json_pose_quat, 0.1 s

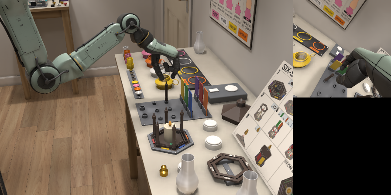R 605 -14 984, 7 -4 -100, 94 -33 7, 11, tips 19 35 149, 21 77 150, 8 52 89, -13 48 80. Base. Camera 20 -1108 1556, 36 80 -47, 90 -43 -3
{"arm": {"position": [0.605, -0.014, 0.984], "rotation": [0.034, 0.815, 0.578, 0.017], "gripper": 0.011, "thumb": [0.019, 0.035, 0.149], "index": [0.021, 0.077, 0.150], "middle": [0.008, 0.052, 0.089], "ring": [-0.013, 0.048, 0.080]}, "base": [0.000, 0.000, 0.000]}

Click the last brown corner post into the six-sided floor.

{"arm": {"position": [0.609, -0.002, 0.967], "rotation": [0.031, 0.813, 0.580, 0.020], "thumb": [0.020, 0.035, 0.149], "middle": [0.008, 0.053, 0.089], "ring": [-0.013, 0.049, 0.080]}}
